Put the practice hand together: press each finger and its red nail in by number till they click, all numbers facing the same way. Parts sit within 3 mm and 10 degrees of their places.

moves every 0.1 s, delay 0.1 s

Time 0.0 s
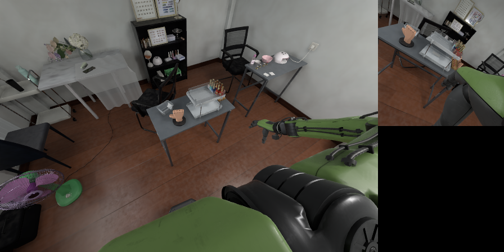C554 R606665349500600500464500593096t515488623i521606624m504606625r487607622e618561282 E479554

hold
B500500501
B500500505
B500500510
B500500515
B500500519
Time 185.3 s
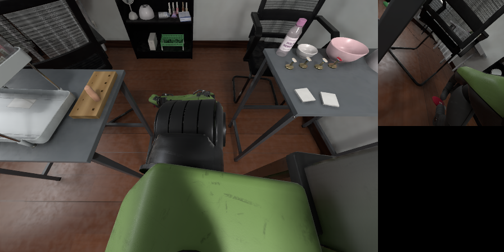C560 R441685395487594531418472551004t518533607i518559608m507545564r490542558e520607335 E418560

R496467506504485503500
R495466506504484502500
R495465506503484501500
R494465505503484500500
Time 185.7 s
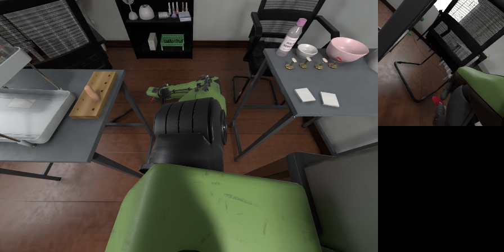C560 R439670398476591533410466528004t518533607i518559608m507545564r490542558e523595343 E418560

R493465504502484499500
R492465503502485499500
R490465503502485498500
R489464502501484498500
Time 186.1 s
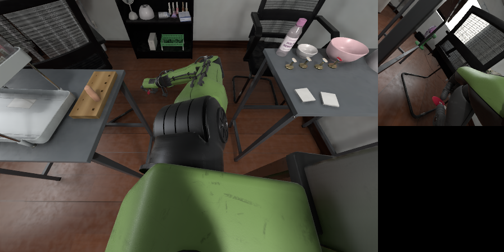C560 R435655400469590529406466505004t518533607i518559608m507545564r490542558e522579351 E418560

R488463501501484497500
R487462499501484497500
R486461498500484497500
R485459497500484497500
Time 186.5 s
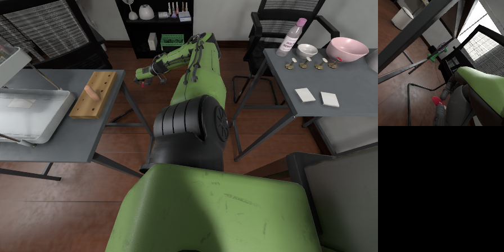C560 R430639400466591523406470482004t518533607i518559608m507545564r490542558e515564356 E418560

R484458495500485496500
R484458493500485496500
R485458492500485497500
R486458490500486498500
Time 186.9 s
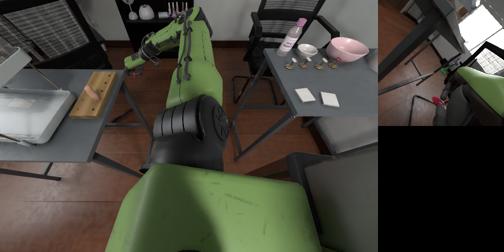C560 R423622398467593516412475461004t518533607i518559608m507545564r490542558e506550358 E418560

R486458488499486498500
R487459485499487498500
R489459483499487499500
R491459480499487500500
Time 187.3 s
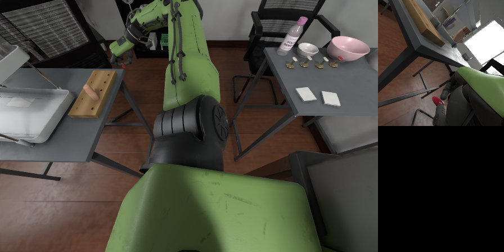C561 R417603393467594508421477443004t518533607i518559608m507545564r490542558e497538357 E418561

R492460478500486500500
R493463475499486500500
R495465473499486500500
R496467470499485500500
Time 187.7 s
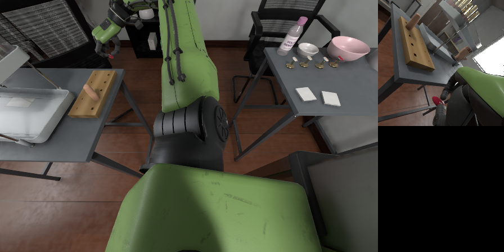C560 R413586383467594500434477428004t518533607i518559608m507545564r490542558e493529354 E418560

R498468468498485500500
R500470466498485500500
R501471465498485500500
R502473464499485501500
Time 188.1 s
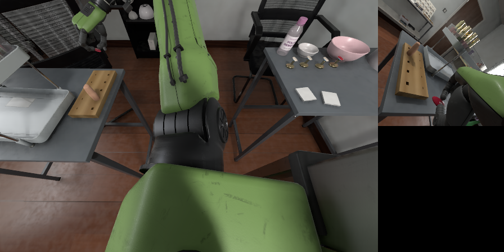C560 R412572369468594491452475416004t518533607i518559608m507545564r490542558e491521351 E418560

R504476462499484501500
R505478461499484500500
R506480460500485500500e504481493
R507483458500486501500t499503498
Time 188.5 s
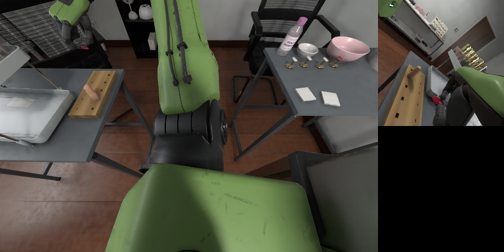C561 R413562353470594483473474407004t518533607i518559608m507545564r490542558e491514348 E418561

R509487457500486500500
R509489457501487500500
R508493456503488500500
R507498455503490499500
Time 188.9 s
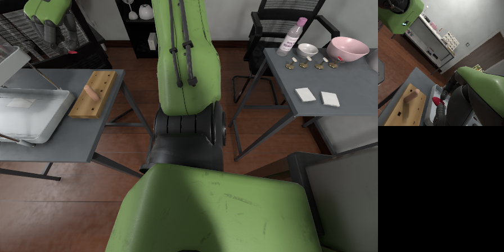C560 R416555334474594479492476403004t517533607i518559608m507545564r490542558e493507344 E418560

R507504455504492499500
R507512457504494499500
R507518459504495499500
R507524462505497498500
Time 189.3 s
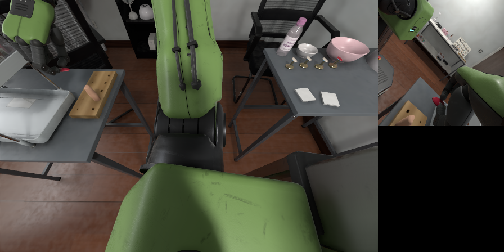C560 R420557315478596482505483402004t517533607i518559608m507545564r490542558e494499339 E418560

R507529465505498498500
R506533469504500499500
R507536472503501499500
R508537475503501499500
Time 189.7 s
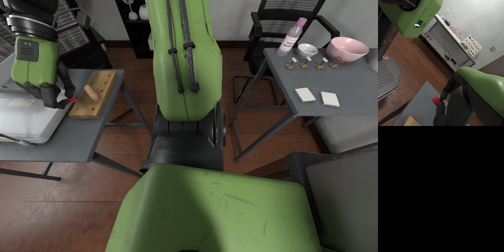C560 R423569300481598489507490401004t517533607i518559608m507545564r490542558e491495335 E418560

R508537478504501500500
R507532483503502501500
R506524488502502500500t501503499i500499500
R504512494501501500500i500499501
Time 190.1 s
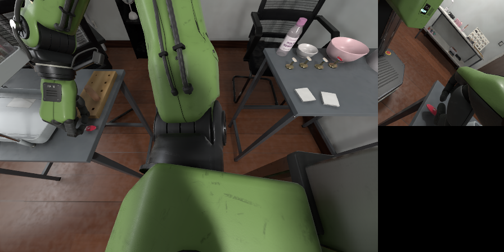C560 R426585291481598494505495400000t517535605i519555605m507545564r490542558e485495334 E418560

R501503498t501503502i500498503m499499510r500498509
Rt500503502i500497502
Ri500497501r500499507
R500500500t500504500
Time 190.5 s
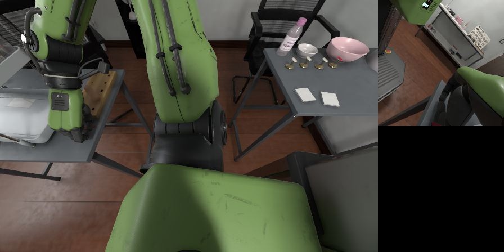C560 R427588289481598495504496400000t518538606i519553608m506543572r490540564e484495334 E418560

Rt500500499
Rt501503498i501496498m500500499r500500498
R499499500t500502499m500500497r500500497
R494491505500501501500t500504498i501495497r500500497
R488483510501501503500t500502499i500498498m500500497r500500497
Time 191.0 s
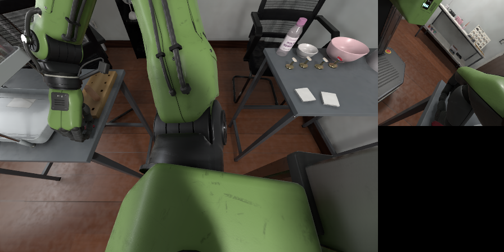C560 R427588289481598495504496400000t518540606i519551608m506543573r490540565e484495334 E418560

R486483512501502504500m500500497r500500497
R486488512501502503500r500501498
R491494509501501502500
R496498503
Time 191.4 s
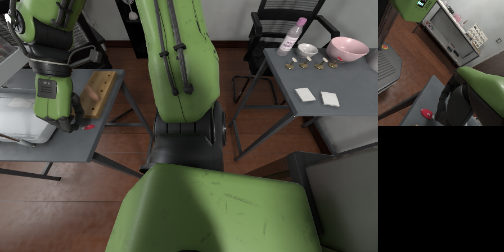C560 R421582294477597497502497400000t517540606i519551607m506544569r490541561e486494333 E418560

hold
Rt500501499
Ri500499499
Rt508504501i499508506m500499504
Rt529517499i496537513m499504528r500495512
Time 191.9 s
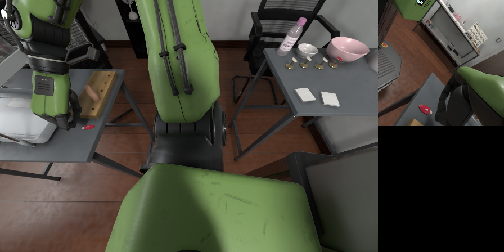C560 R420581295476597498502498400000t517540606i519551607m506544569r490541561e486494333 E418560

Rt542532491i502571504m498540555r498513546
Rt537543479i506578485m498595539r494562557
Rt515546469i508554478m499600508r492606522
Rt495536474i507520487m500566482r494591491
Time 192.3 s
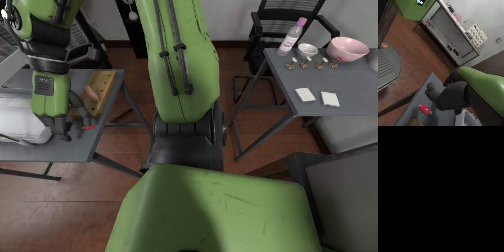C560 R420581295476597498502498400018t560568600i519619615m504582625r488553608e486494333 E418560

Rt492521483i504503496
Rt496506495i499490509m500499501r500510491
Rt499489507i492466522m499463517r501482513
Rt492473514i492435524m500415504r504430518
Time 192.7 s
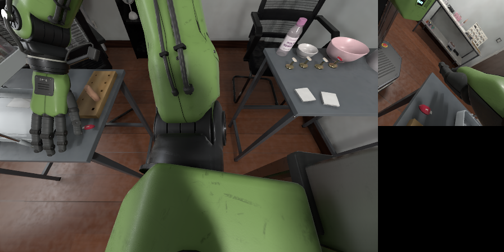C560 R420581295476597498502498400023t558603573i525636605m504646609r482643599e486494333 E418560

Rt480460512i495428513m502407468r507403485
Rt468454499i499445501m503439451r506422451
Rt475468495i500471496m502479463r504466454
Rt485482495
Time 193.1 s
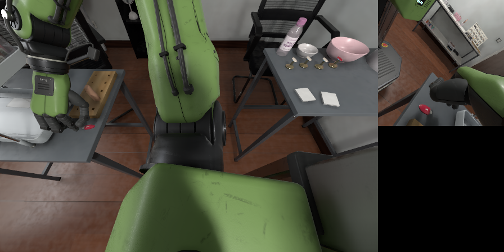C560 R420581295476597498502498400000t538565587i517560628m505547589r489545592e486494333 E418560

Rt494495497m500499495r500499494
R500501500t498498499r500500495
R500504502500500499500t498498499
R500508504499499498500i500498500
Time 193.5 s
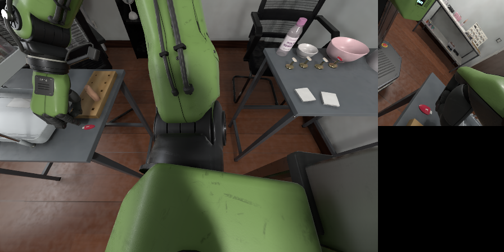C560 R420581295476597498502498400000t524546582i517550625m506543575r490540568e486494333 E418560

R500511504499499498500t498499499
R500511503499499498500
R500509502
R500507501
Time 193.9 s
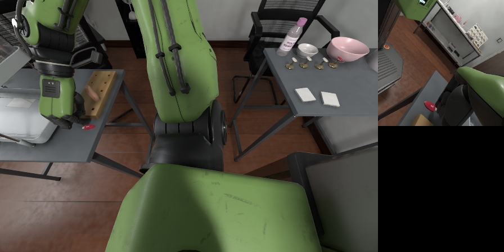C561 R420585297479598496503497400000t522544581i517547624m506543574r490540566e483496334 E418560

R500506500
R500505499
hold
hold
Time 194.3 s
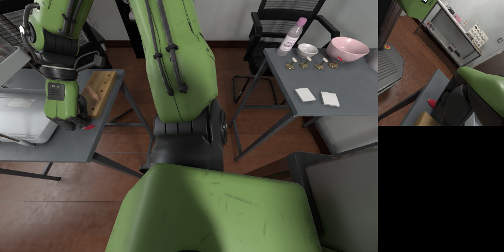C560 R420588297479598496503496400000t521544581i517547624m506543574r490540566e482498335 E418560

Ri500502501
hold
R500502500i500503501
R502502500500499499500
R504502499499499497500
R506502498498498496500i499502501
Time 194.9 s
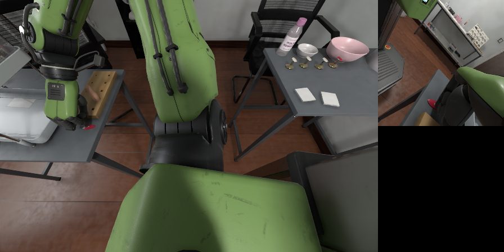C560 R421588297480598496504496400000t521544581i518547624m506543574r490540566e482497335 E418560

R507502498498498496500
R507502498499498497500i499503501
R506502498499498497500
R507502498499498496500
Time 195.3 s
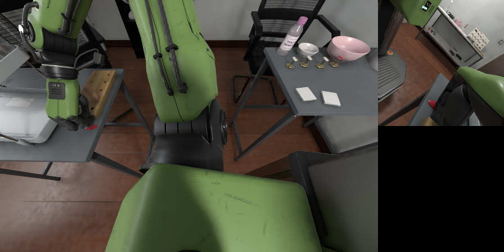C560 R424587296485599493506494400000t521544581i517548624m506543574r490540566e482498335 E418560

R506502498498498497500
R504502499499499498500
hold
hold
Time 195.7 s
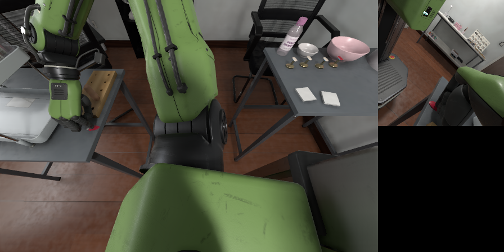C560 R426587296488599491508492401000t521544581i517549625m506543574r490540566e482498335 E418560

hold
R500499500i500501500
R499498499501500501500
R496498498502502503500i500499500
R494499498502503504500i500498500
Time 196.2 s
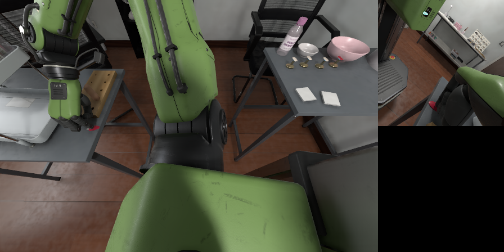C561 R426587295488599491508492401000t521544581i517549625m506543574r490540566e482497335 E418560

R496500499
R499502500i500499500
R500503500
hold
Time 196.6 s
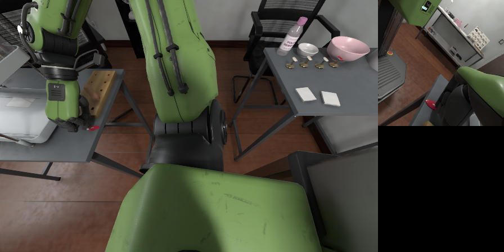C560 R424587295484599494506494400000t521544580i517547624m506543574r490540566e482497335 E418560

R501502500500499499500
R503502500499499498500
R504502500499498497500
R505502500498498497500
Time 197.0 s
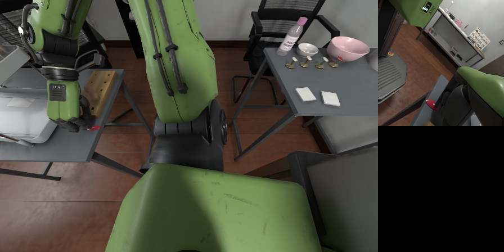C560 R424587295485599493506494400000t521544581i517547624m506543574r490540566e482497335 E418560

R505502500498498497500
R505502500499498497500
hold
hold
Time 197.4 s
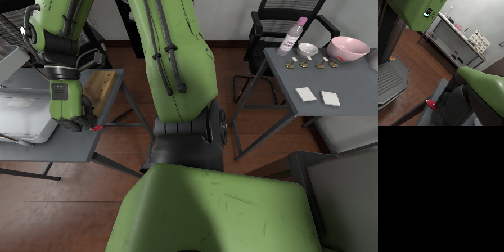C560 R426587295489599490509491401000t521544581i517547624m506543574r490540566e481498335 E418560

R501502500499500499500
hold
Ri500502501
hold
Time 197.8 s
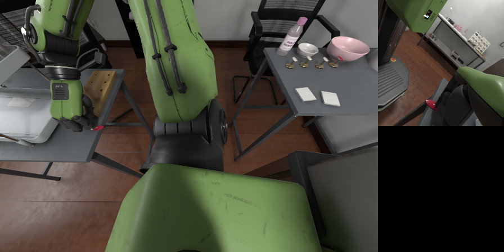C560 R427587295490599490509491401000t521544581i517547624m506543574r490540566e481498335 E418560

R500501499
R500499499i499503501
R500496499501500500500
R500492499i500501500
R500488500i500499500
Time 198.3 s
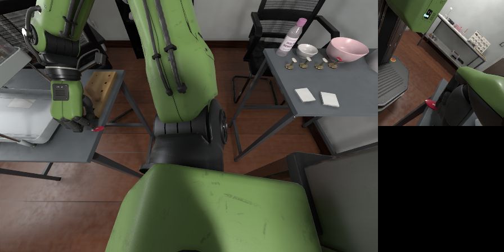C560 R427588295490599490509491401000t521544581i517549625m506543574r490540566e481498335 E418560

R500484500500500501500
R500484500i500499500
R500490500
R500497500500501500500
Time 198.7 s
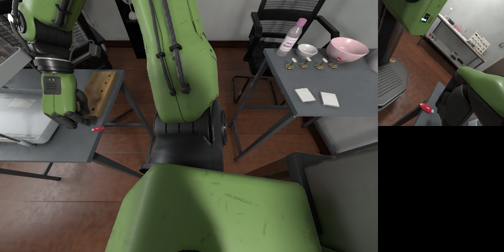C560 R427582295489599491509492401000t521544581i517549625m506543574r490540566e484495334 E418560

hold
R500500500
R500499500
R500497500
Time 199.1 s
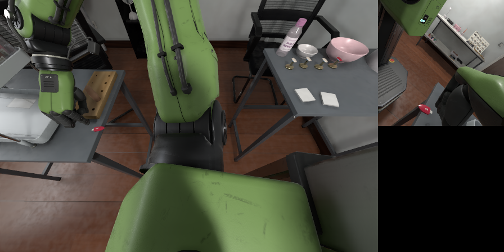C560 R427581295490599491508491401000t521544581i517548625m506543574r490540566e485495334 E418560

R500493500e501494500
R500488500e500489500
R500484500e499484500
R500481500e500481500
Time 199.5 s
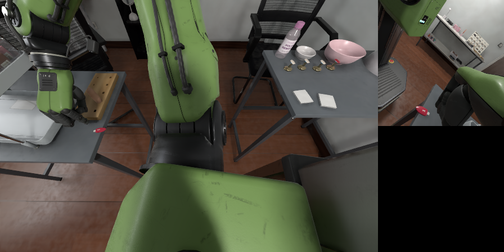C560 R427580295489599491508491401000t521544581i517548625m506543574r490540566e485496334 E418560

R500477500e501479500
R500475499e502478500
R500475499e502477500
R500478500e500478500
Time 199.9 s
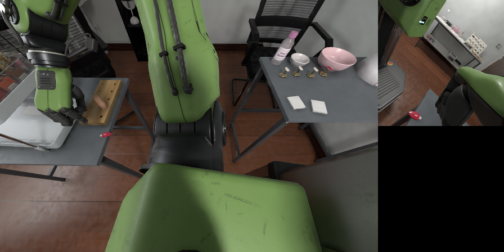C560 R427579295489599491508492401000t521544581i517548625m506543574r490540566e486496334 E418560

R500479500e500479500
R500480500e500480500
R500480499e500480500
R500479499e500479500
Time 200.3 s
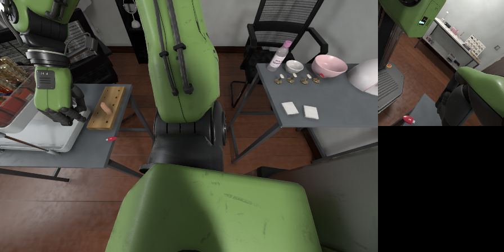C560 R427579295489599491508492401000t521544581i517548625m506543574r490540566e486495333 E418560

R500478500e500478500
R499479500e500479500
R499479500e500479500
R500480499e500479500
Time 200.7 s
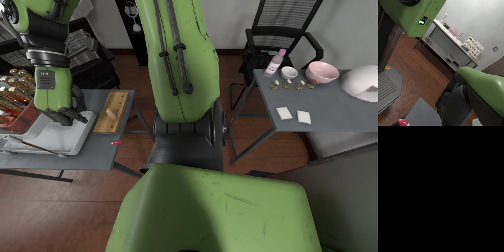C560 R427579295489599491508492401000t521544581i517548625m506543574r490540566e486495334 E418560

R500479499e500479500
R500478500e500479500
R500478500e500479500
R500479500e500479500
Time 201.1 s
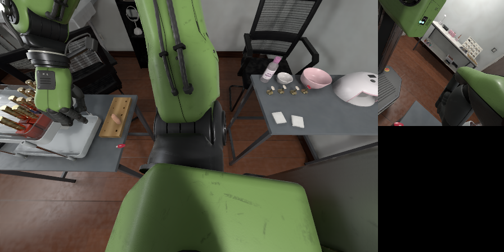C560 R427579295489599491508492401000t521544581i517548625m506543574r490540566e486495334 E418560

R500479500e500479500
R500479500e500480500
R500479499e500480500
R499479499e500479500
